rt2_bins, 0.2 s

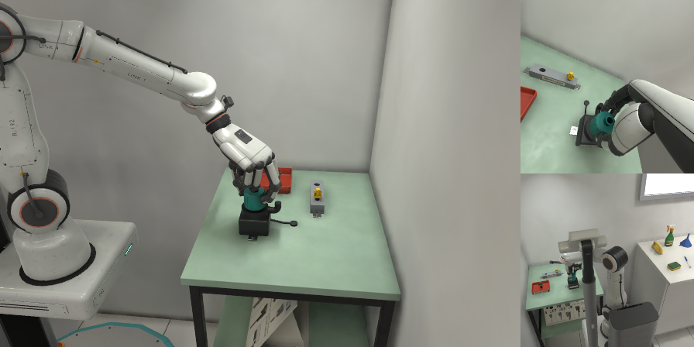R 520 191 933, 1 2 -100, 93 -36 0, 47, tips 21 33 176, 34 101 178, 8 101 177, -14 60 80, -31 59 72. Camera 637 -698 1465, -10 88 -47, 99 11 -1

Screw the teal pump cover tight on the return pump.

0 129 128 128 128 128 57 196 128 128 128 128 128 128 128 128 128 128 128 128 128 128 128
